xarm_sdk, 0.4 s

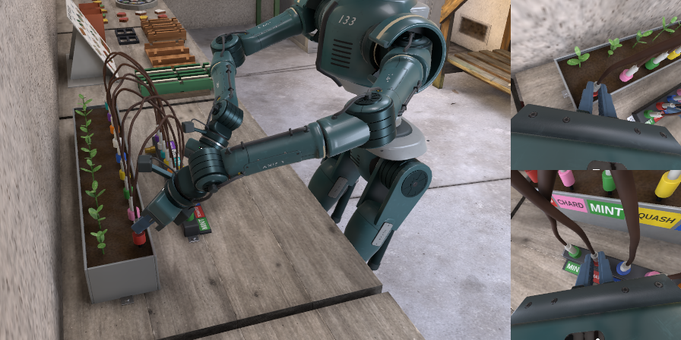R 555 151 67, 61 36 -71, 50 -86 0, 10. L 678 344 136, 57 -41 -71, -59 -81 0, 11. Base. Camera 729 1196 744, -27 -82 -51, -95 31 0
right.set_servo_cartesian([554.6, 150.7, 66.7, -179.9, -45.0, 30.1])
right.set_gripper_position(81)
left.set_servo_cartesian([677.9, 343.9, 135.8, -179.8, -44.5, -36.2])
left.set_gripper_position(82)
base.move(0.0, 0.0, 0.0)

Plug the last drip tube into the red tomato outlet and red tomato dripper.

right.set_servo_cartesian([554.6, 150.6, 66.7, -180.0, -44.9, 30.2])
right.set_gripper_position(1)
left.set_servo_cartesian([677.6, 344.8, 109.1, -179.8, -42.3, -36.1])
left.set_gripper_position(3)
base.move(-0.1, 0.0, 0.0)
